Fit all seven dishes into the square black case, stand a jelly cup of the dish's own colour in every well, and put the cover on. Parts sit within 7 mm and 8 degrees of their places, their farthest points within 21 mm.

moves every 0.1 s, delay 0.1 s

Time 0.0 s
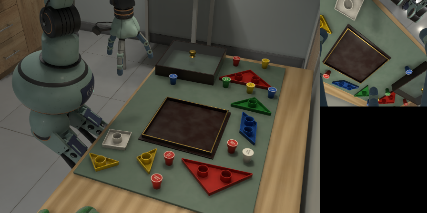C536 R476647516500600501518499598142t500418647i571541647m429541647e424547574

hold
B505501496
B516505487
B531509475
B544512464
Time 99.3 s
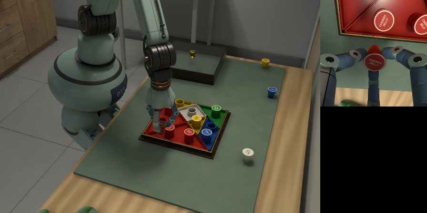C536 R504688492500600499570500429027t500480647i520511646m481511647e477561541

R503505553i492496497
R503511545
R502514528
R501513513t500505498i493497497m507495497
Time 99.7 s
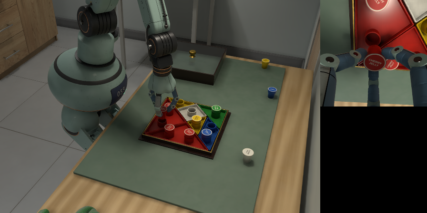C536 R505692508500600500570500429027t500480646i520511646m481511647e477558549

R501509504i494497497m506496497
Ri495497498
hold
hold
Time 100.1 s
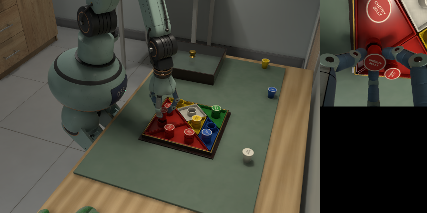C536 R505694509500600500570500429028t500480646i520512646m481511646e478559548

R499502500500500501500
R498504500
R499507500
R500510500
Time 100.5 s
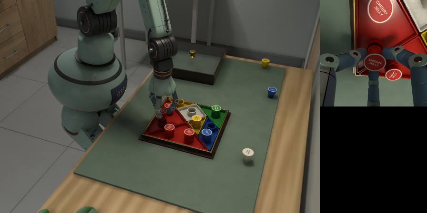C536 R505697509499600500570501429028t500480646i520511646m481511646e479559547

R500512500
R500511500
R500509500
R500506500
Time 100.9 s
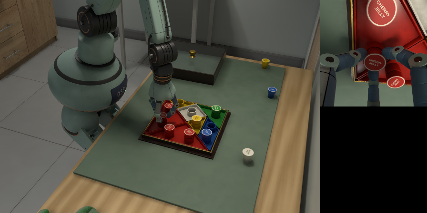C536 R505701509499600500570501429028t500480646i520511646m481511646e482562544

hold
R500501500
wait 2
Rt500502499i497499499m503498499
R500499500t500501500i499500500m501500500
Rt500498500i502501500m498501500
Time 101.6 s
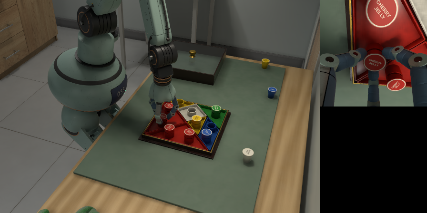C536 R505701509499600500570501429029t500479647i521512647m480511647e482562544

R500498500t500496500i504502500m496502500
R500493500t500490500i508504500m493504500
R500487499i507504500m493504500
R503478498i503502500m496502500
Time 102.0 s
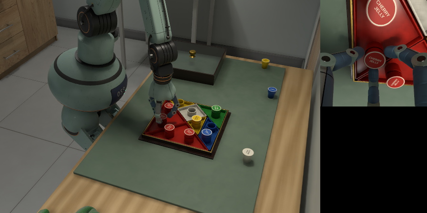C536 R505697509499600500570501429045t500470647i528516647m474515647e481561546

R508471495
R523475486
R539485476
R550494469
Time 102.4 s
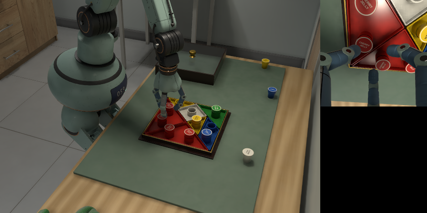C536 R517688501499600500570501429046t500469647i527516646m473515647e480560548

R554500466
R555503466
R554504467
R554504466
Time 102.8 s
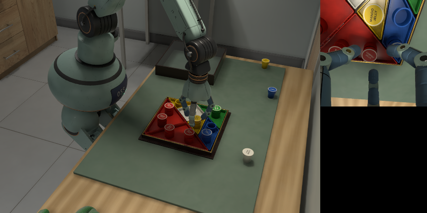C536 R538689489498600501570502429046t500469647i527516646m473515647e492572538

R555505466
R555506466
R554508466
R549513469500500498500
